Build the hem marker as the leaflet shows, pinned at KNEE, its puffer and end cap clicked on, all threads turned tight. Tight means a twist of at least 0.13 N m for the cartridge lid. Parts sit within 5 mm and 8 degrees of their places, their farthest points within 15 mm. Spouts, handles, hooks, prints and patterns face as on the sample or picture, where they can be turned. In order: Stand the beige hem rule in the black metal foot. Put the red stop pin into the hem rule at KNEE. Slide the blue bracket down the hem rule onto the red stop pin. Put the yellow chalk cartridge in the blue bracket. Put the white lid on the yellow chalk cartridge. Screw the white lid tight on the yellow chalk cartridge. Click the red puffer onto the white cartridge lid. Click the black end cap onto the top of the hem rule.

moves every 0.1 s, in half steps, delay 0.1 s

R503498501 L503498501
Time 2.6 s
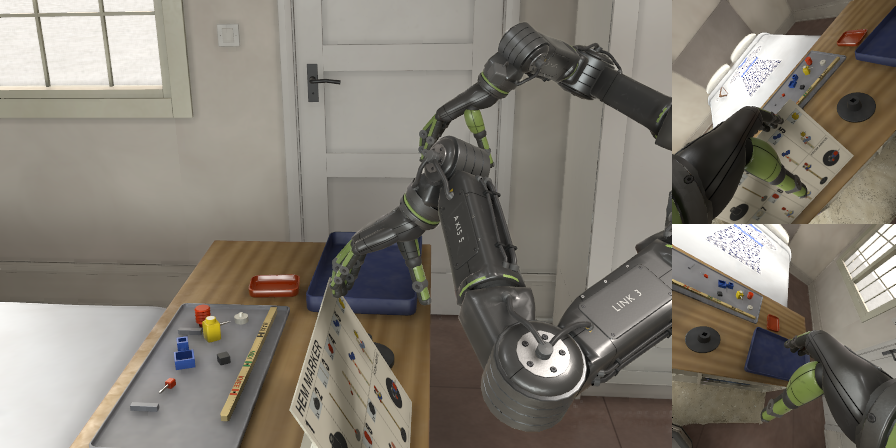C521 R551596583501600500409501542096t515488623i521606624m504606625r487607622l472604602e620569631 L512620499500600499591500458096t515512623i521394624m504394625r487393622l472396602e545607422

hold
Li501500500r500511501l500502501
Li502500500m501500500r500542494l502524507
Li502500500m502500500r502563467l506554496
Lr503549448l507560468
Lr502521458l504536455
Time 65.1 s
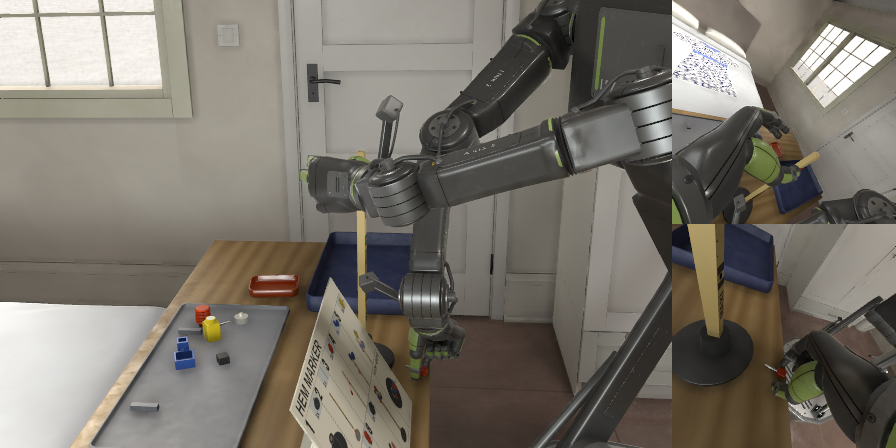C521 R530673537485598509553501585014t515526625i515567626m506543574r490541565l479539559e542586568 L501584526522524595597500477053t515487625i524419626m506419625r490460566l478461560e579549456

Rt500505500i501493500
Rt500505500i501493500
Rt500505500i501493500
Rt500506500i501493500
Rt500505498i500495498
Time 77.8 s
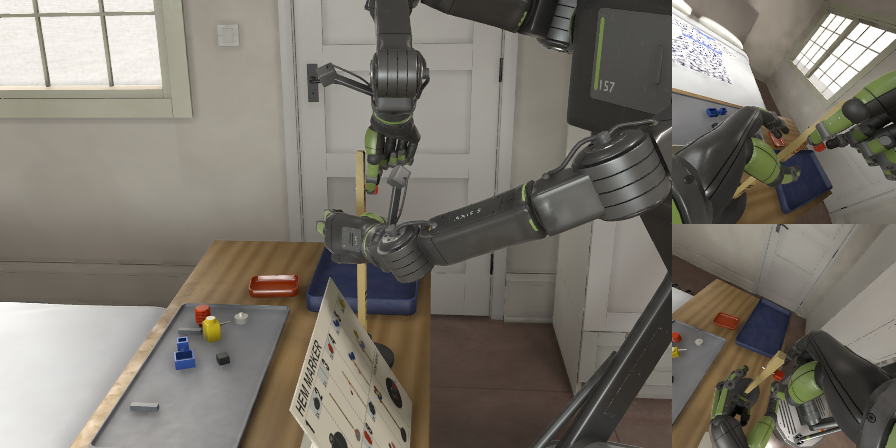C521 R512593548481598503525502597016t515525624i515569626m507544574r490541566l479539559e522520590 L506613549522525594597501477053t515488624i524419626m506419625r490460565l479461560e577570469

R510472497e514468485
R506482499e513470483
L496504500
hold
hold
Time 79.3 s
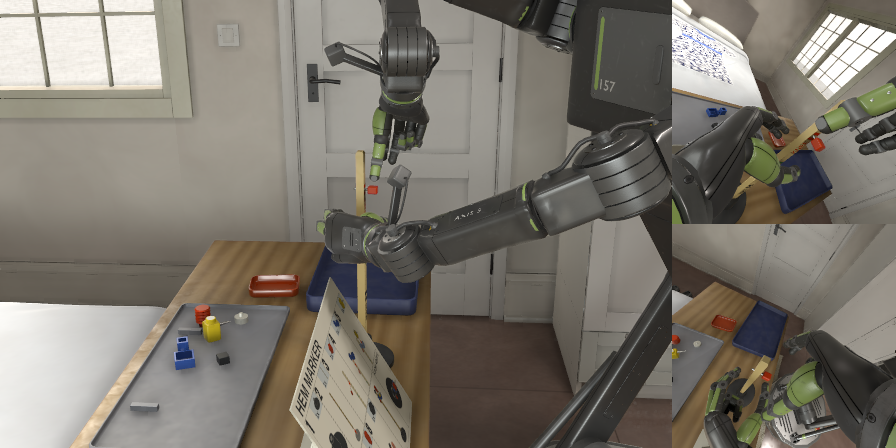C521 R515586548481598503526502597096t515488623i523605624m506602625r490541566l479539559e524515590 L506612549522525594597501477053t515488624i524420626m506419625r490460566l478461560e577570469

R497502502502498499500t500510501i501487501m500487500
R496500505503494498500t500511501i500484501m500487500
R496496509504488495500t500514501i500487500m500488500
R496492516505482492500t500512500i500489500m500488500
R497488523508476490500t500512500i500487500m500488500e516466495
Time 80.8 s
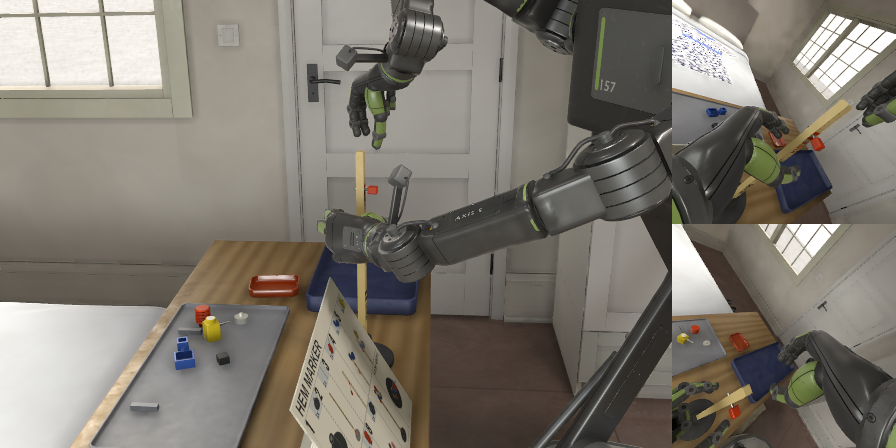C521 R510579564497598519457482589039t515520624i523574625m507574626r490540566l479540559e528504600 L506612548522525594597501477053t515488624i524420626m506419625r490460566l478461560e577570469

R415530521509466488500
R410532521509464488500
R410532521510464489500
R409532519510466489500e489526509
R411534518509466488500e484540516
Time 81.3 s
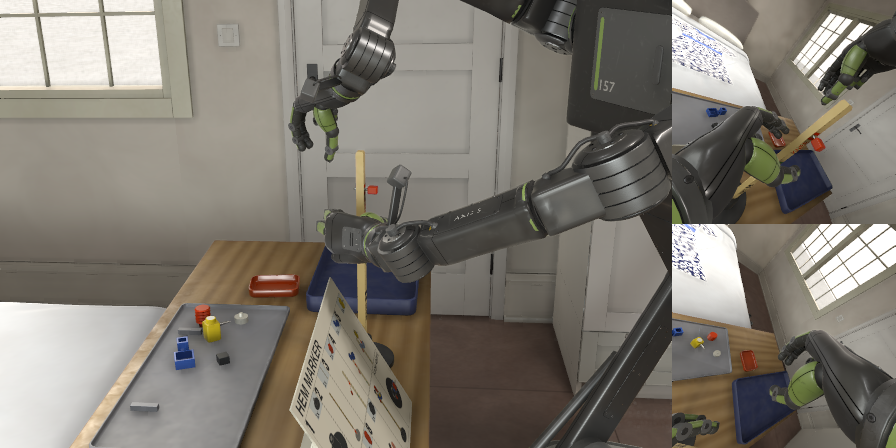C521 R487586571501596528430481568041t515519624i524575625m507575626r490540566l478539560e525510604 L506612549522525594597501477053t515488624i524420626m506419625r490460566l478461560e577570469

R414538519509464488500e482552525
R418540519510464489500e484556524
R423544516510466489500e488554519
R431548513510466489500e491544508
R436552510509466488500
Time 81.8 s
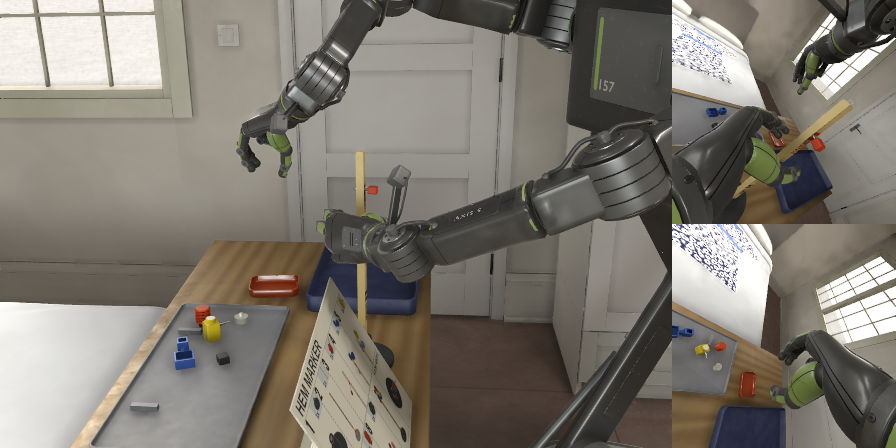C521 R466595576502593537410486541041t515519624i524575625m507575626r490540566l478539560e520525610 L506613549522525594597501477053t515488624i524420626m506419625r490460566l478461560e577570469

R440554508509466488500e495534499
R440556508510464489500e496538500
R441556510510466489500e497538499
R443552511509468488500e497530490
R450546506507472489500
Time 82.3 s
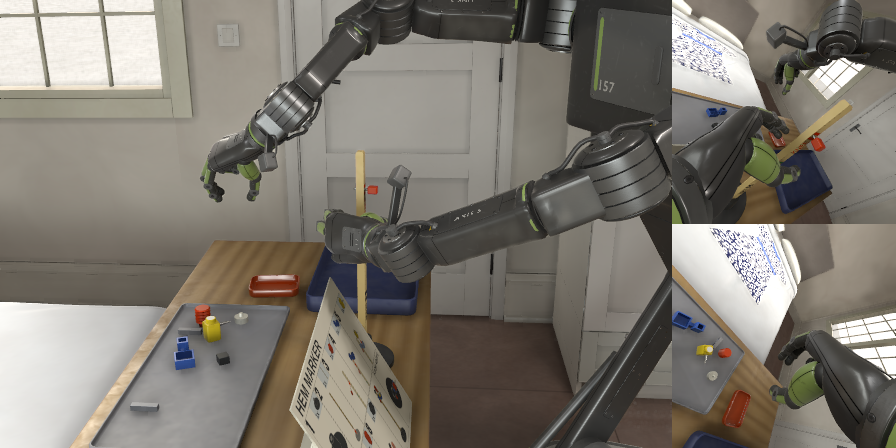C521 R450608579499588547401494509041t515519624i524575625m507575626r490540566l478539560e519537610 L506612549522525594597501477053t515488624i524420626m506419625r490460566l478461560e577570469

R460540503507476491500
R470530501504482495500
R480518502501490497500
hold
R493504500500500500500
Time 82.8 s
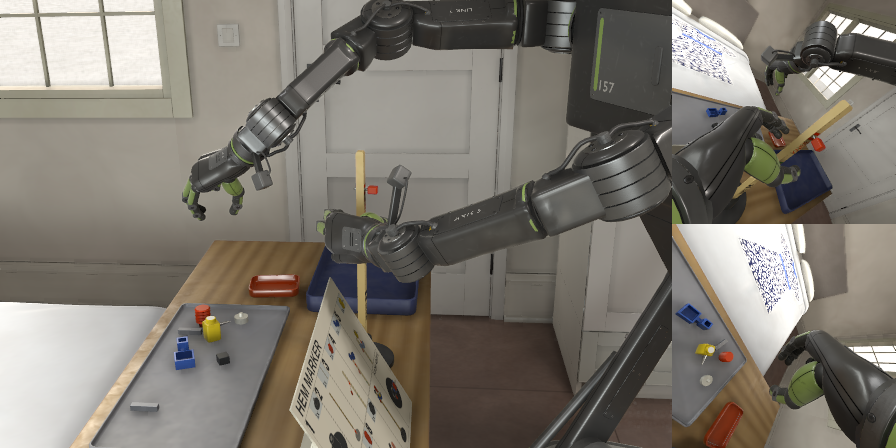C521 R443615580496587550400500492041t515519624i524575625m507575626r490540566l478539560e518543606 L506612549522525594597501477053t515488624i524420626m506419625r490460566l478461560e577570469

hold
hold
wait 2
R495506499
hold
hold
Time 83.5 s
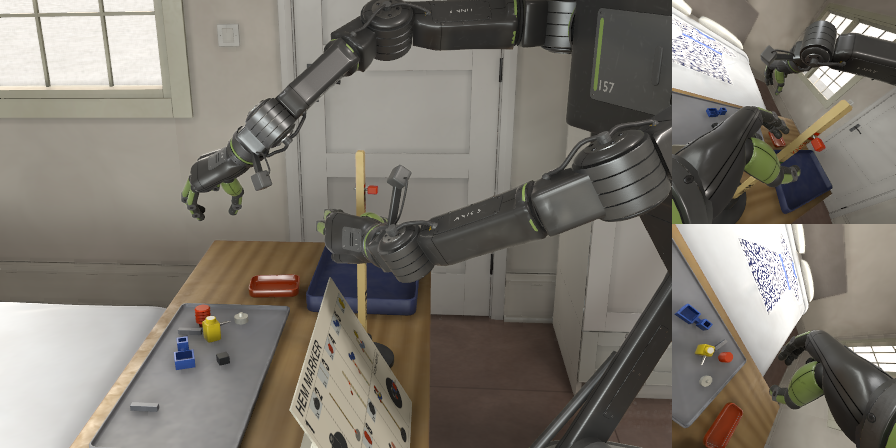C521 R443615580496586550400500493041t515519624i524575625m507575626r490540566l478539560e518544606 L506613549522525594597501477053t515488624i524420626m506419625r490460566l478461560e577570469

hold
L497504502
L500504504 B501498503
L504504507500502500500 B503496507
L504506511500504500500 B504493511
L506506515500506500500 B505491514
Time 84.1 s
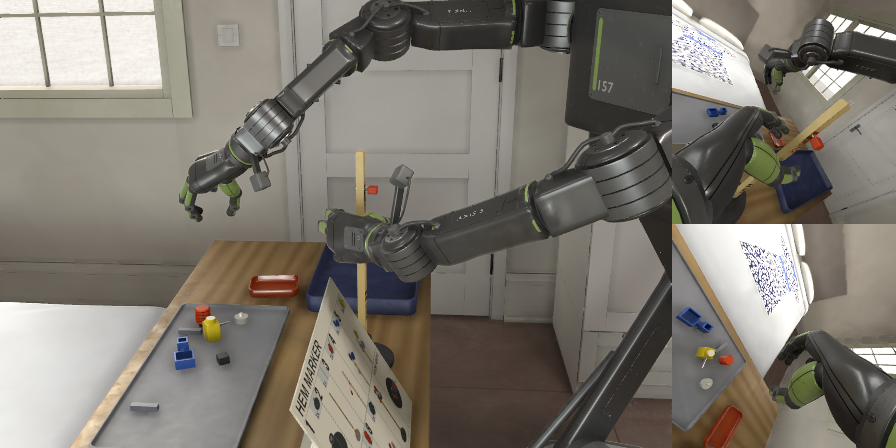C521 R441615578495586550400499491041t515519624i524575625m507575626r490540566l478539560e517544605 L506612548522525594597502477053t515488624i524420626m506419625r490460566l478461560e577570469

L512506516500508500500 B506490517
L515504517499508498500 B508489519
L516504516499508498500 B508488520
L516504516500508500500 B508487521
L516504519500508500500 B508487521
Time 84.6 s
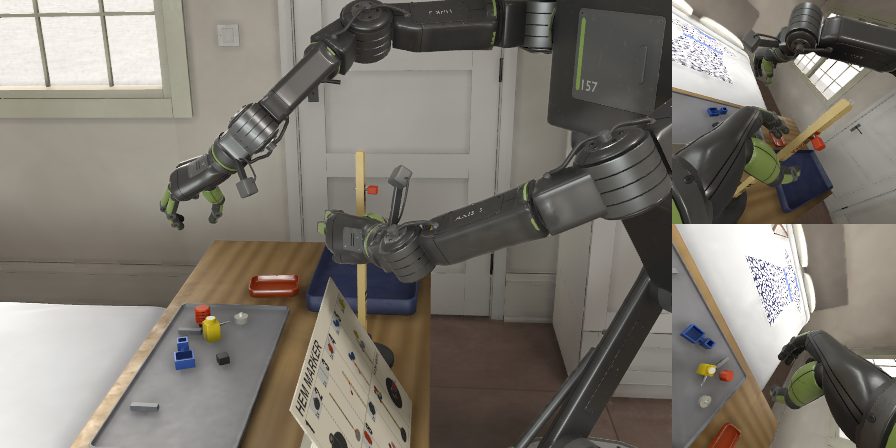C521 R434615569492586550401500485041t515519624i524575625m507575626r490540566l478539560e509544601 L506613548522525594597501477053t515488624i524420626m506419625r490460566l478461560e577569469

L516504519500508500500 B507488520
R496504500 L515504517500508500500 B507489518
L513504513500506500500 B506490516
L509504511500506500500 B505492513
L504504507 B503495510
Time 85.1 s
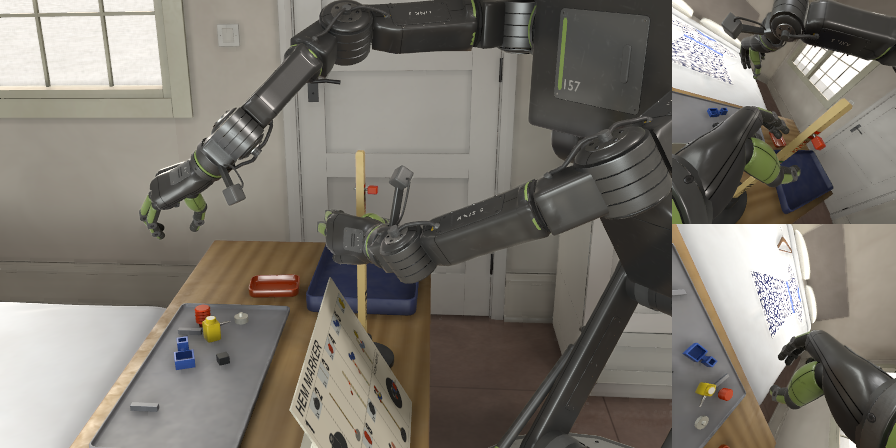C521 R428615560489586549402500478041t515519624i524575625m507575626r490540566l478539560e500544597 L506613548521525594597502477053t515488624i524420626m506419625r490460566l478461560e578569469

L501502506 B502497506
hold
hold
hold
L496504500
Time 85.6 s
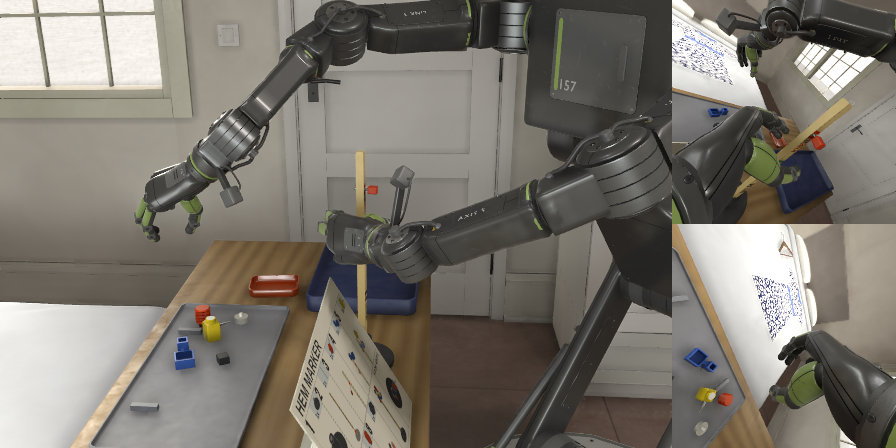C521 R427615557488586549403500477041t515519624i524575625m507575626r490540566l478539560e497543595 L506613548521525594597502478053t515488624i524420626m506419625r490460566l478461560e578569469

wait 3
L496502500
R496506500
R496512500e499496505 L496502500e512500481
R496520500e500504504 Le513504478
R495524499e499508503 Le513504476
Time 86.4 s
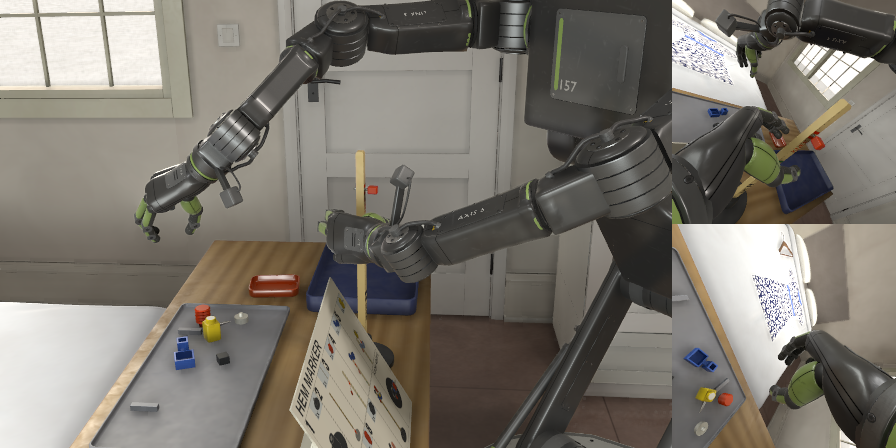C521 R427616557488587549403500477041t515519624i524575625m507575626r490540566l478539560e497544595 L506612548521525594597502478053t515488624i524420626m506419625r490460566l478461560e578569469

R495526499e499512503 Le512504474
R495532499e499516505 Le512506474
R496538500e499522505 Le514508473
R495540499e499524505 L496500500e513508471
R495544499e500528504 Le513510471
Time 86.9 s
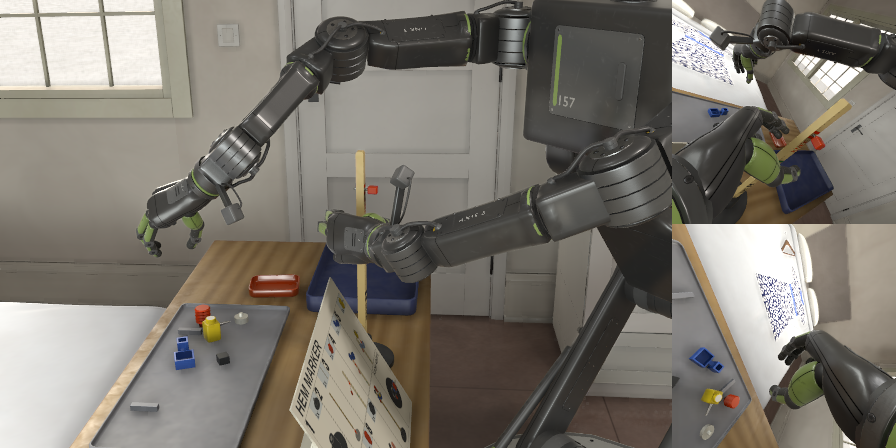C521 R427623557488586549403500477041t515519624i524575625m507575626r490540566l478539560e497551595 L506612548521525594597502478053t515488624i524420626m506419625r490460566l478461560e578571467

R495544499e499530505 L497502502e514512473
R496546500e499530505 Le513512476
R496546500e499528503 Le513510476
R495550499e499532503 Le513510476
R495548499e500532504 L498504501e514512477
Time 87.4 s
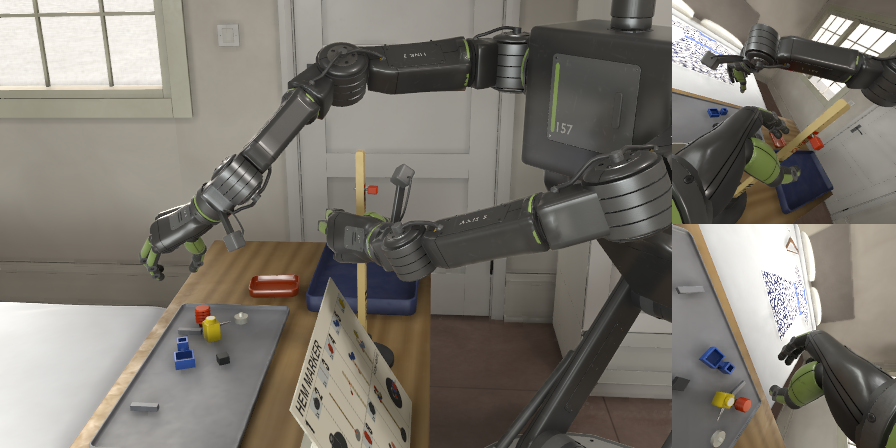C521 R427634558488586549403500477041t515519624i524575625m507575626r490540566l478539560e497563595 L506612548521525594598502478053t515488624i524420626m506419625r490460566l478461560e578575463

R496546498e500528504 Le513508478
R495542499e499526505 Le514508480
R497542499e499528505 Le514512480
R496538500e500524507 Le512510481
R496534500e499520505
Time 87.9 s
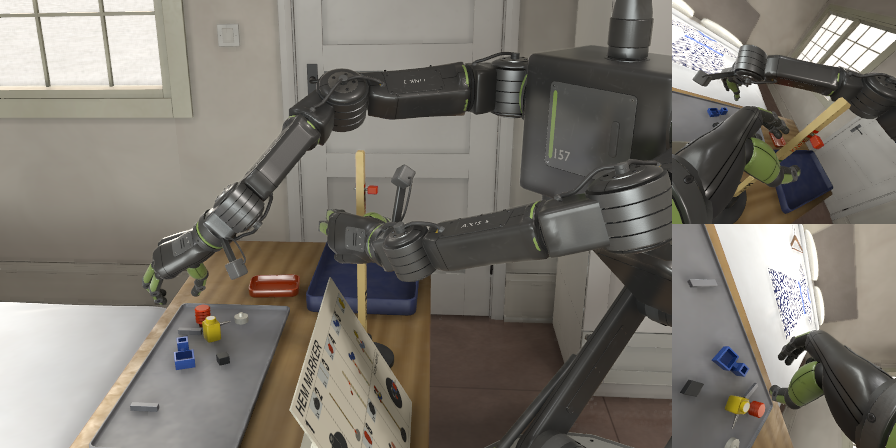C521 R427646557488586549403500477041t515519624i524575625m507575626r490540566l478539560e497574595 L506612548521525594597502478053t515488624i524420626m506419625r490460566l478461560e579578461

R495528499e500516504
R495524499e499508503 L496504500e514506485
R495522499e498500504 Le512504486
R497516499e498496504
Re498492504
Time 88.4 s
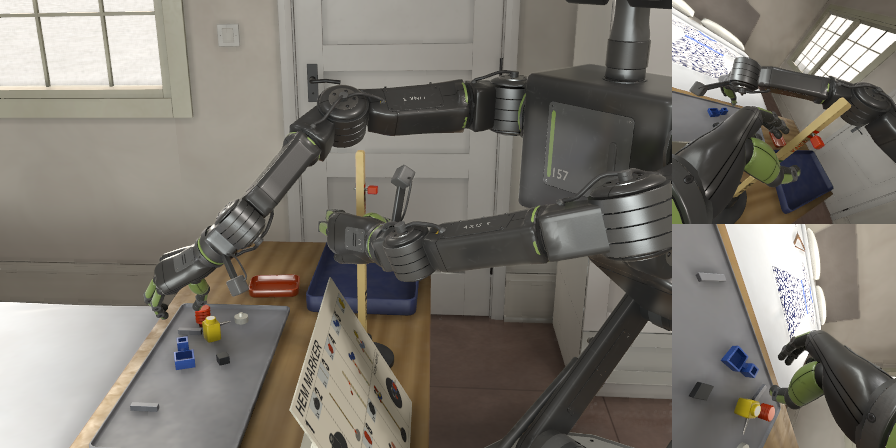C521 R427652558488586549403500477041t515519624i524575625m507575626r490540566l478539560e497580595 L506613548521525595598502478053t515488624i524420626m506419625r490460566l478461560e579580461

hold
R495506499
hold
hold
R494518501
R492534502500502500500
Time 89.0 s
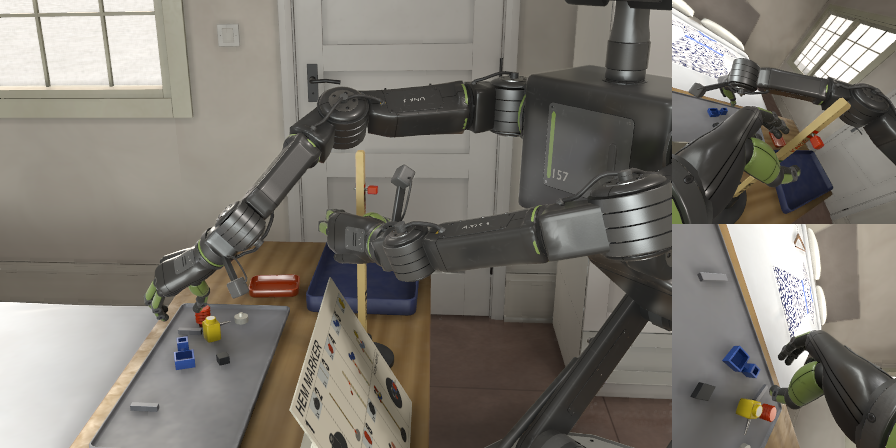C521 R427653557488586549403500477041t515519624i524575625m507575626r490540566l478539560e497581595 L506612548521525594597502478053t515488624i524420626m506419625r490460566l478461560e579580461

R491550505
R492554502499502498500
R492546502
R495530499
R495516499
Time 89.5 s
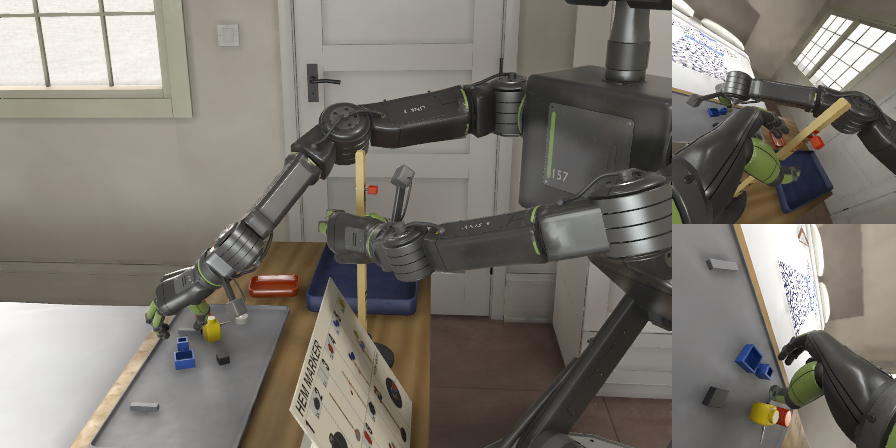C521 R426663558489587549402500478041t515519624i524575625m507575626r490540566l478539560e498588592 L506613548521525594598502478053t515488624i524420626m506419625r490460566l478461560e579580461

hold
hold
hold
R495510499
R493516500500502500500t500505500i500496500m500494499
R493526500
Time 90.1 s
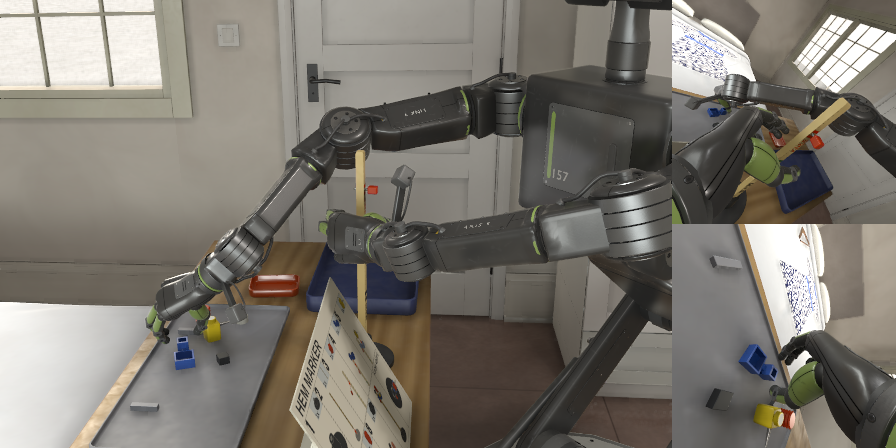C521 R426665558489587548402500478041t515519624i524575625m507575626r490540566l478539560e499589591 L506612548521525594597502478053t515488624i524420626m506419625r490460566l478461560e579580461

R493530500t500505500i500496500m500495500
R495526499t500503500i500496500
R495516499t500502500i500499500m500499500l500500499
R495510499t500503500i500497500m500495500l501500500
R495510499t500504500i500496500m500495500
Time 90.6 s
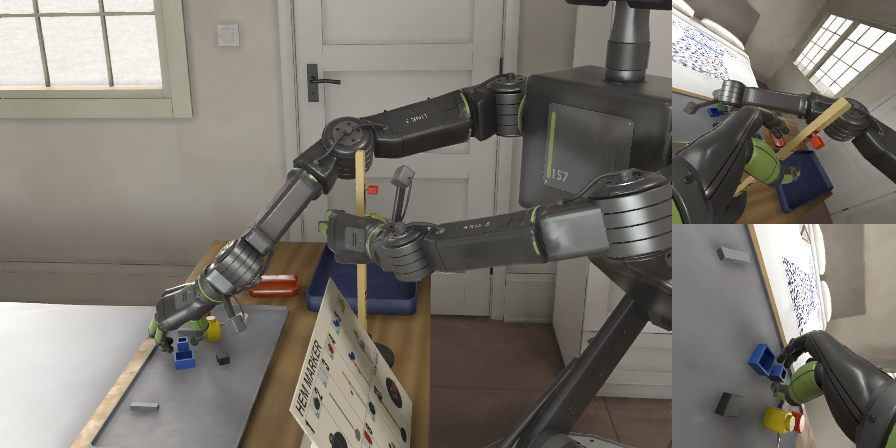C521 R425669559489587549402500479029t515525624i523569625m506569625r490540566l478539560e500593589 L506613548521525594598502478053t515488624i524420626m506419625r490460566l478461560e579580461

Rt500504500m500495500
R495508499t500504500i500496500m500495500
Rt500504500i500496500m500495500
Rt500499500i500496500m500499500
Ri500496500
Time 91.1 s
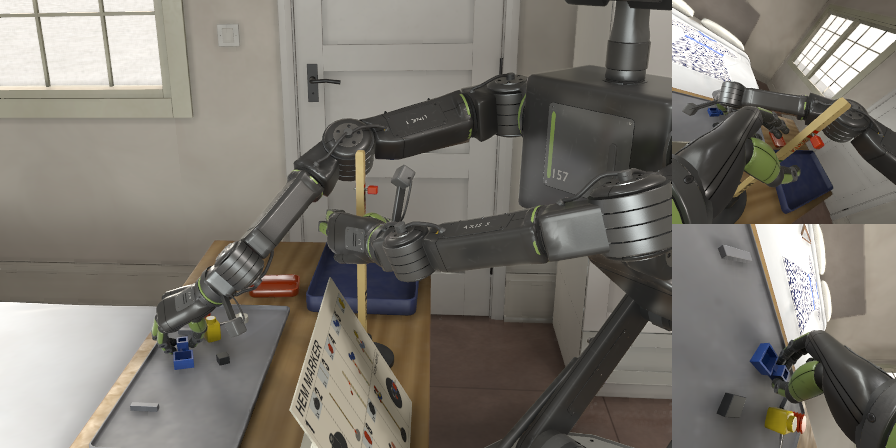C521 R425670559489587549402500479018t515530624i524564625m507562626r490540566l479539560e500594589 L506612548521525594597502478053t515488624i524420626m506419625r490460566l478461560e579580461

Ri500495500
Ri500497500
Rt500506499i500500499m500497499
Rt501511498i499499499m500495498r500500497l500500498
Rt501514497i499497499m499494498
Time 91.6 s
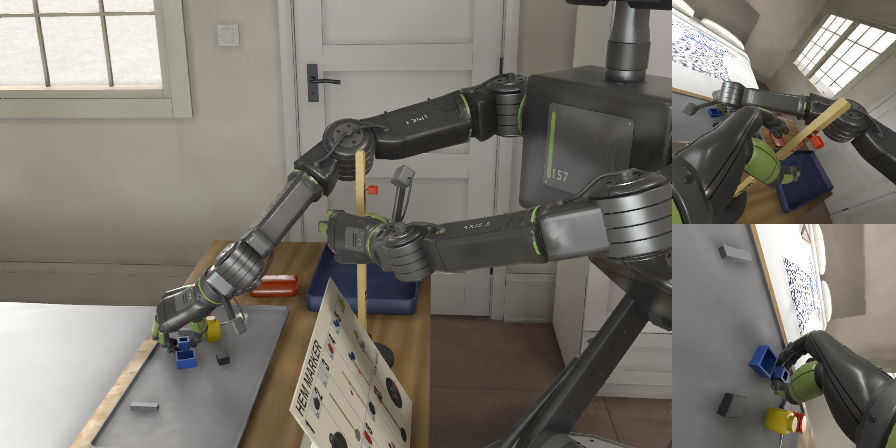C521 R425670559489587549402500479018t515528624i524560625m507561625r490540566l479539560e500594589 L506613548521525594597502478053t515488624i524420626m506419625r490460566l478461560e579580461

Rt501511497i499495499r500500497l500500497
Rt501511497i499493498m499493497r500500497
Rr500500497l501500498
R495504499r500500497l501501498
R495498499
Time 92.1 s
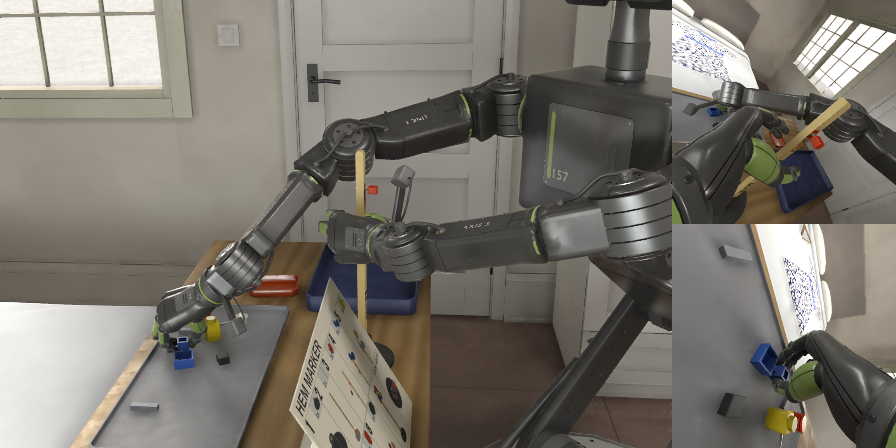C521 R425670559489587549402500479015t515530624i523561625m506560625r490540561l479540556e500594589 L506613548521525594597502478053t515488624i524420626m506419625r490460566l478461560e579580461

R496488500m500494498r500501497l500500498
R502474503500506500500
R509460507499512498500r500501497l500500498
R519446512496518498500
R529438518495526499500
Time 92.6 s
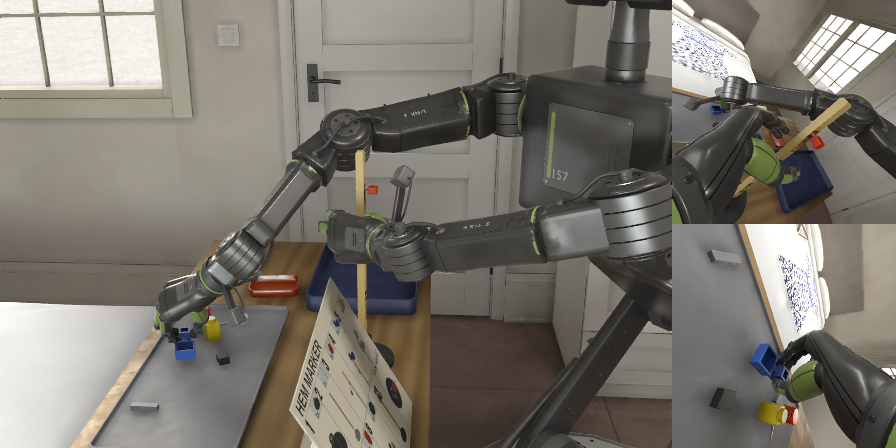C521 R427664559491587549401500483015t515530624i523561625m506560625r490541558l479540553e499589592 L506613548521525594597502478053t515488624i524420626m506419625r490460566l478461560e579580461

R538436521493532500500r499501499l500501499
R542436524492536498500
R544434527492538498500
R545434529493538497500
R545434529493538497500
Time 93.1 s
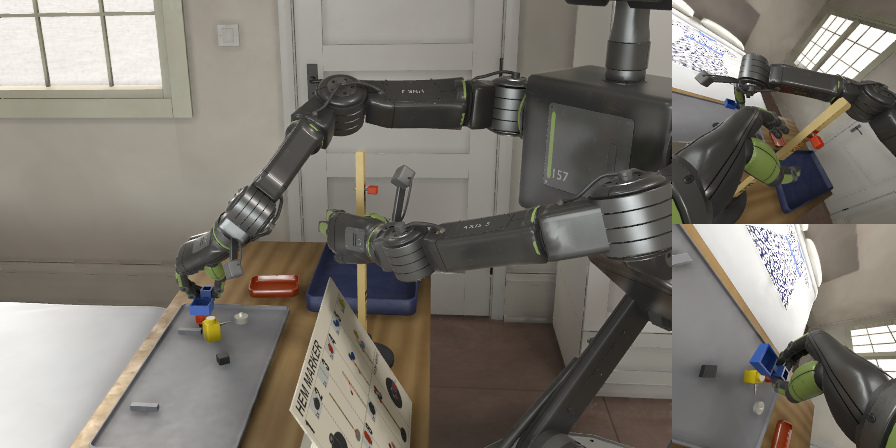C521 R439646565505590543401500512015t515530624i523561625m506560625r490542556l478541551e497575602 L506613548521525594597502478053t515488624i524420626m506419625r490460566l478461560e579580461

R546434526492538498500
R546434526492538498500
R547434528493540497500
R547434528493540497500
R547434528493538497500
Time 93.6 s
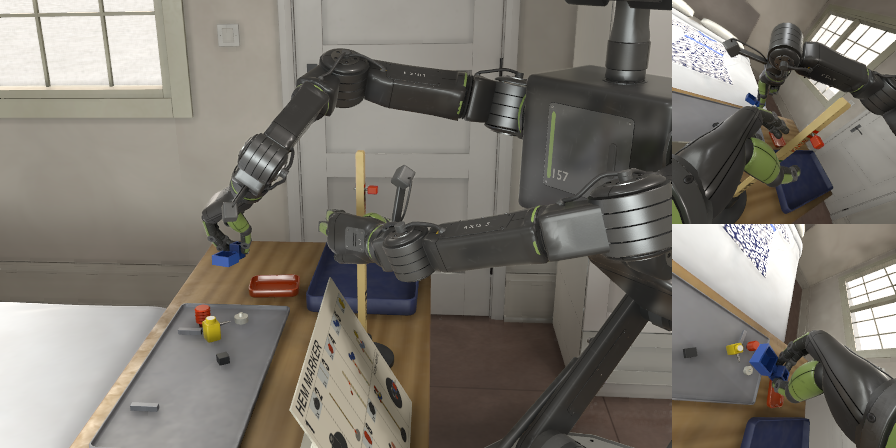C521 R453628573519593532411503545015t515530624i523561625m506560625r490542556l478541551e498565612 L506613548521525594597502478053t515488624i524420626m506419625r490460566l478461560e579580461

R544438527492538498500e514456531
R539442526492538498500e516452527
R529452518492538498500e515460521
R518464510489538497500e514468515
R506476506487536498500e513468506 L496504500
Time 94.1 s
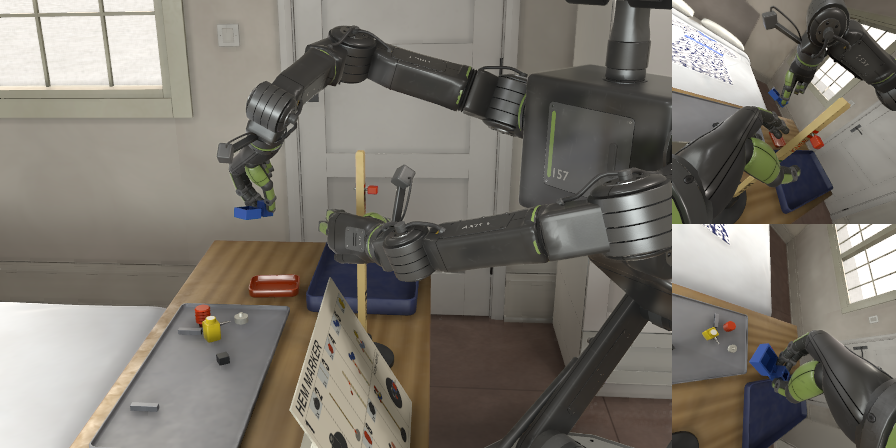C521 R465611579529594516431508572015t515530624i523561625m506560625r490542556l478541551e501556620 L506612548521525594597502478053t515488624i524420626m506419625r490460566l478461560e579580461

R498482501488536500500
R496484498488536500500
R496486498487536501500t500511497r500501500l500501499
R495488499487536501500
R495488499487536501500
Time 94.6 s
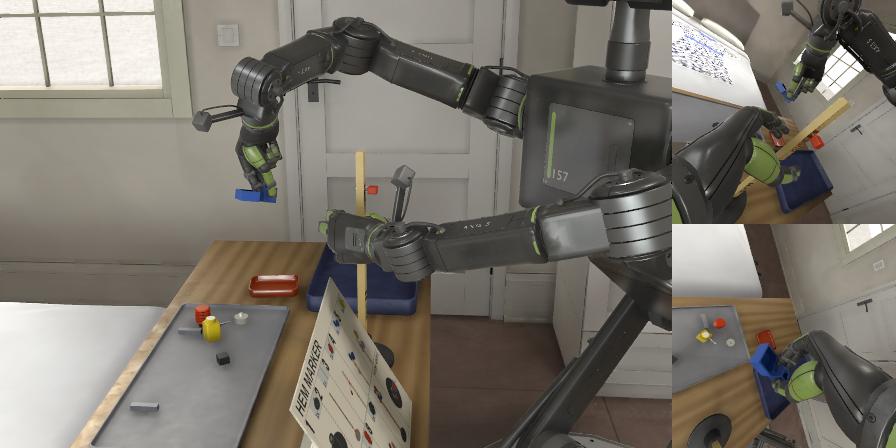C521 R467605578530595495459518589015t515530624i523561625m506560625r490542556l478542551e503553621 L506613548521525594597502478053t515488624i524420626m506419625r490460566l478461560e579580461

R496488498487534501500
R496488498488536503500
R496488498488536503500
R496488498487536501500
R496486498487534501500
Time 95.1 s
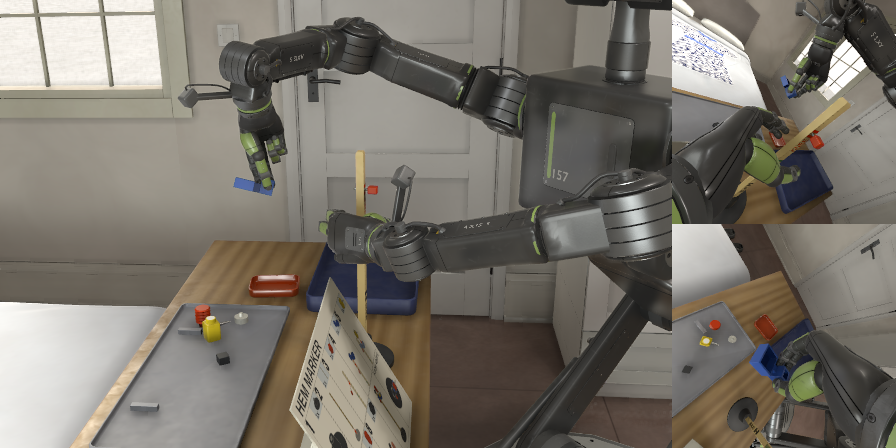C521 R467601577523594474490529595015t515530624i523561625m506560625r490543556l478542551e503553623 L506613548521525594597502478053t515488624i524420626m506419625r490460566l478461560e579580461

R496488498487534501500
R496488498487536501500e512486523
R496488498487536501500
R497486495487536501500
R501486495488534500500
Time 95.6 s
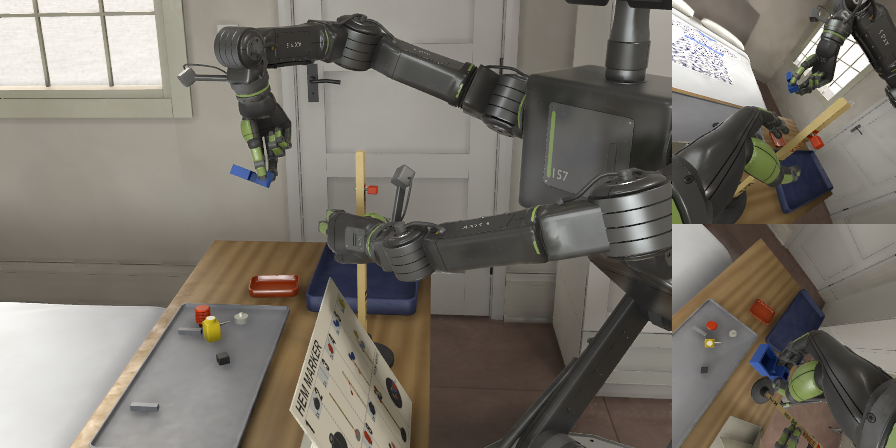C521 R466597575511590457520540589015t515530624i523561625m506560625r490543556l478542551e504552627 L506612548521525594597502478053t515488624i524420626m506419625r490460566l478461560e579580461

R507484491489534497500
R512484488491534493500
R520482483494534490500
R527478479497534488500
R532476476498534485500
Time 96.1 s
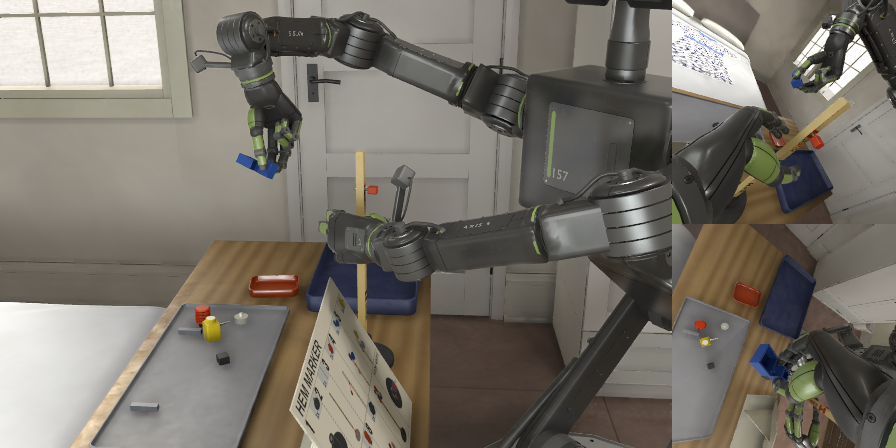C521 R469592573499586449546546576015t515530624i523561625m506560625r490543556l478542551e506552631 L506613548521525594597502478053t515488624i524420626m506419625r490460566l478461560e579580461

R534476475497534483500
R535476477497534483500
R535476477499534482500
R535476477498534480500e511484510
R534476475496534481500e512482512
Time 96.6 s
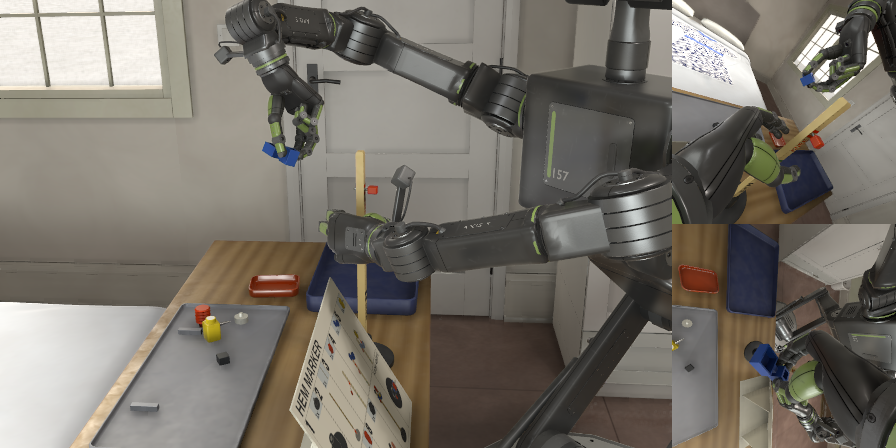C521 R480584566495586448576537554015t515530624i523561625m506560625r490543556l478542551e506550631 L506613548521525594597502478053t515488624i524420626m506419625r490460566l478461560e579580461

R533476478497534483500
R535476477497534483500
R535476477497534483500
R534474475497534483500
R534474475496532481500
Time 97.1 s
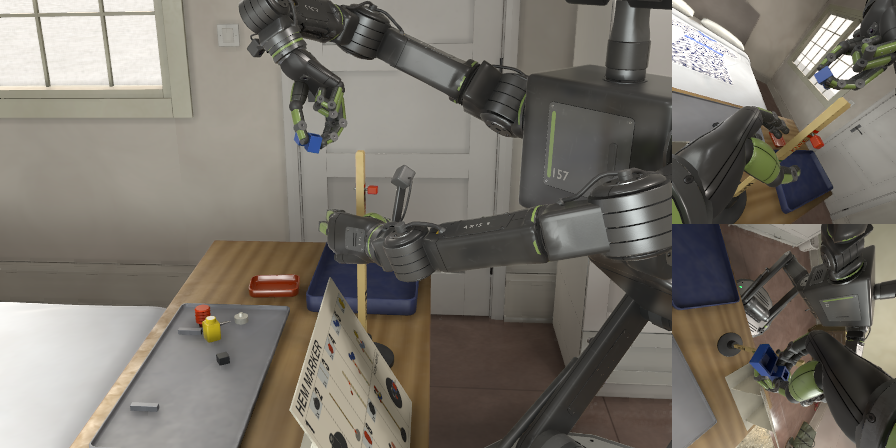C521 R490577560492585449594524526015t515530624i523561625m506560625r490543556l478542551e508548633 L506613548521525594597502478053t515488624i524420626m506419625r490460566l478461560e579580461

R535476477496532481500
R535474477499534482500
R535476477499534482500
R531482477497530483500
R525490480496526486500
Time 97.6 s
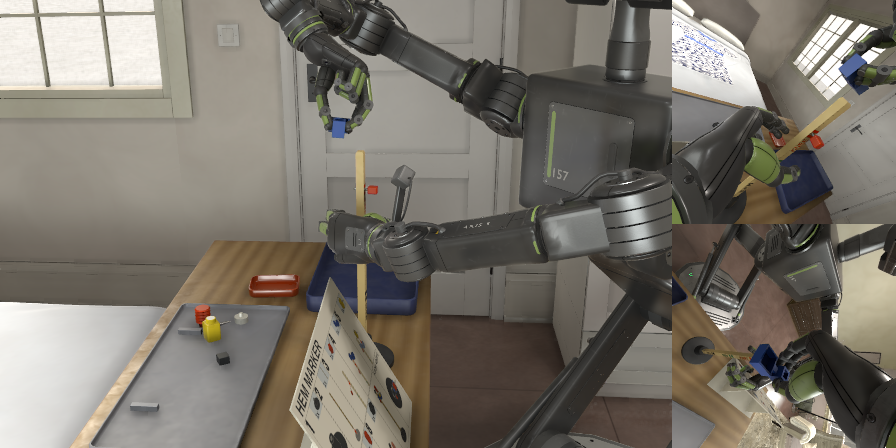C521 R501570553490586450600508495015t515530624i523561625m506560625r490543556l478542551e511546637 L506613548521525594597502478053t515488624i524420626m506419625r490460566l478461560e579580461

R520500486498520489500
R513510490498514492500
R504516495498508497500
R497516499
R496510500
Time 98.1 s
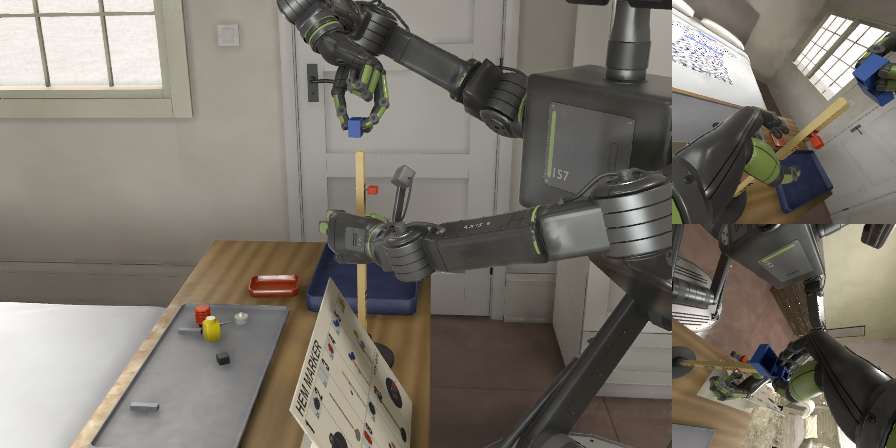C521 R507570550489586450598500478015t515530624i523561625m506560625r490543556l478542551e512548641 L506613548521525594597502478053t515488624i524420626m506419625r490460566l478461560e579580461

hold
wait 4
R496500500
hold
hold
hold
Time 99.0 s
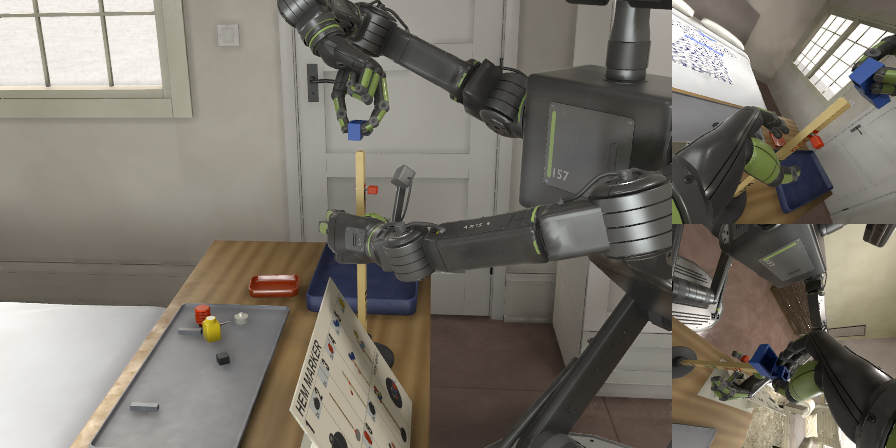C521 R507570550489586450598500478015t515530624i523561625m506560625r490543556l478542551e512548641 L506613548521525594597502478053t515488624i524420626m506419625r490460566l478461560e579580461

R497506502
R499510503502502499500
R501514502
R504518502501502497500
R502516503
R499512503
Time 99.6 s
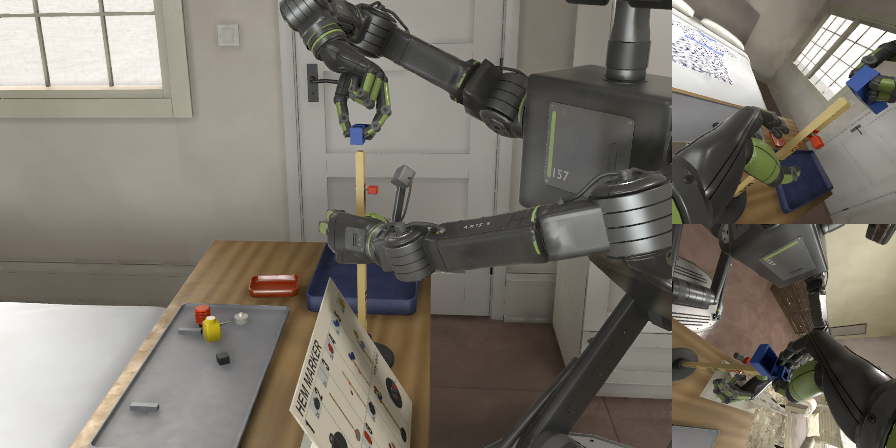C521 R508573550489587451597499477015t515530624i523561625m506560625r490543556l478542551e512549642 L506613548521525594597502478053t515488624i524420626m506419625r490460566l478461560e579580461

hold
R497504499502500499500
hold
hold
hold
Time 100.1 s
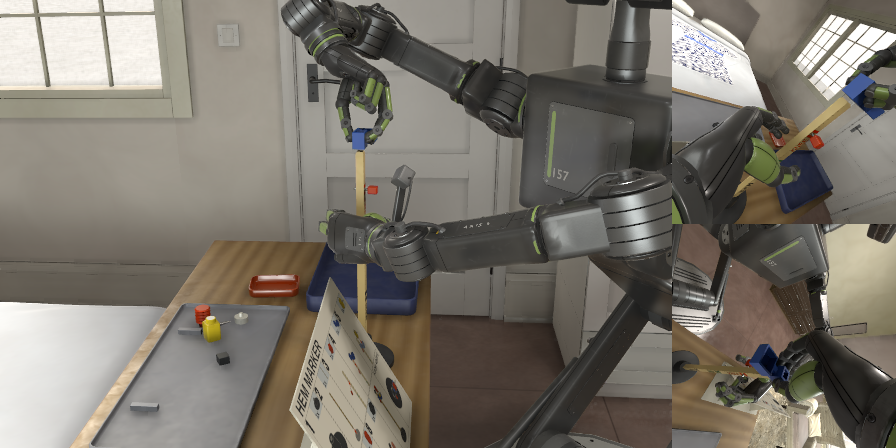C521 R508574550490587452597499477015t515530624i523561625m506560625r490543556l478542551e512550642 L506613548521525594597502478053t515488624i524420626m506419625r490460566l478461560e579580461

hold
R497504499497498499500
R497508499
R496512500
R496514500
R496514500
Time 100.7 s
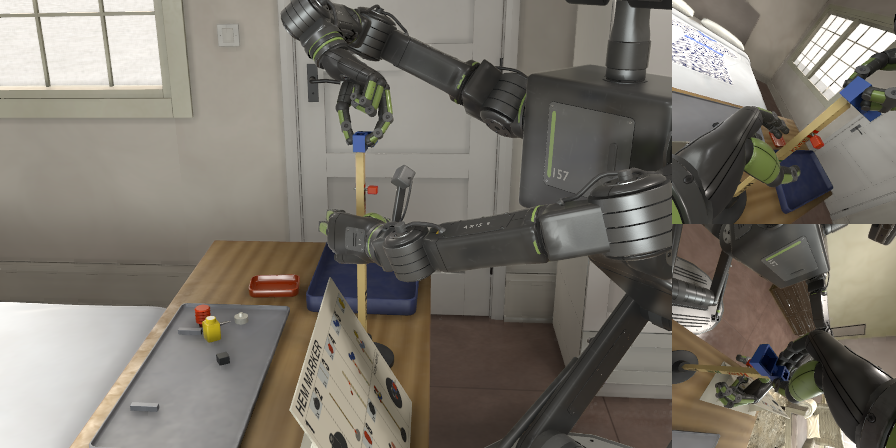C521 R508575550490587451597498477015t515530624i523561625m506560625r490543556l478542551e512550643 L506613548521525594597502478053t515488624i524420626m506419625r490460566l478461560e579580461

R496514500
R496514500
R496514500
R496512500
R496512500
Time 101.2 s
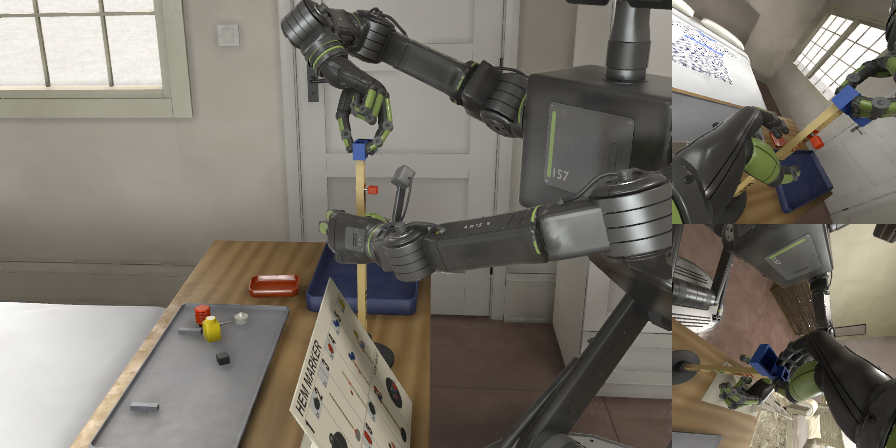C521 R508579550490587451597498477015t515530624i523561625m506560625r490543556l478542551e511552643 L506613548521525594597502478053t515488624i524420626m506419625r490460566l478461560e579580461

R496512500
R496514500
R496514500
R497514499
R497512499
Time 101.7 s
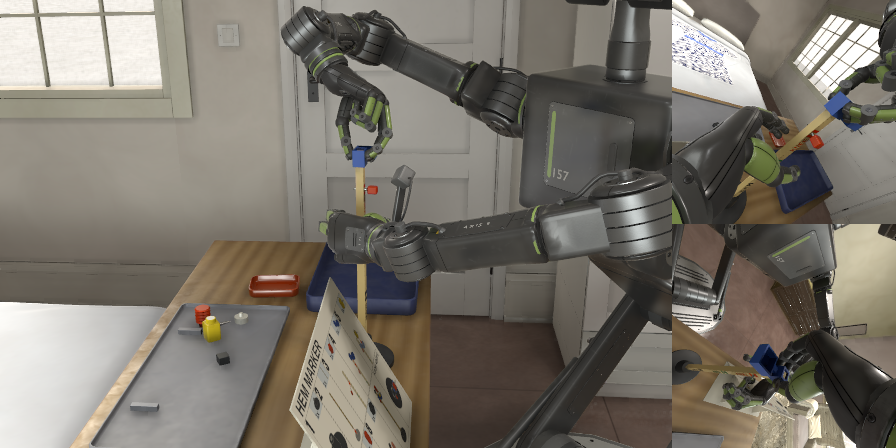C521 R508582550490587451597498477015t515530624i523561625m506560625r490543556l478542551e511553644 L506613548521525594597502478053t515488624i524420626m506419625r490460566l478461560e579580461

R496512500
R496512500
R496514500
R496514500
R496514500
